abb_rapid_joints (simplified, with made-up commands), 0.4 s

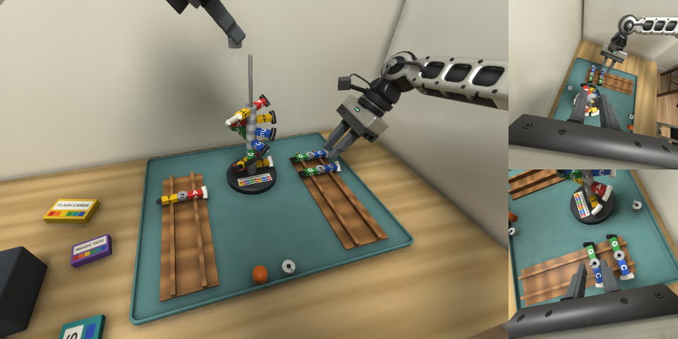R joints 97 54 -109 69 -49 72 -82, 527 -295 90, 3 52 -85, 100 -5 0, 26. L joints 106 3 -73 44 -67 81 -36, 562 -77 342, 9 -64 -77, -99 -14 0, 22. Torso joints 328. Base. Head -12 42. Camera 122 -17 428, 73 -16 -66, -21 -98 0
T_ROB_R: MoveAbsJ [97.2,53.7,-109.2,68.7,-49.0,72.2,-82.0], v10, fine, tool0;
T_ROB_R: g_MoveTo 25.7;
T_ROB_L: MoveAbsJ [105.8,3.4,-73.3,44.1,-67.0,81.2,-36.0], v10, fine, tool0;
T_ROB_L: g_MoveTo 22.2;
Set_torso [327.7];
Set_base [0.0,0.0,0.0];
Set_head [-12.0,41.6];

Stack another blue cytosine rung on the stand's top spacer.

T_ROB_R: MoveAbsJ [93.8,50.9,-108.5,62.2,-48.6,75.7,-90.7], v80, fine, tool0;
T_ROB_L: g_MoveTo 0.5;
Set_base [-0.1,0.0,0.0];
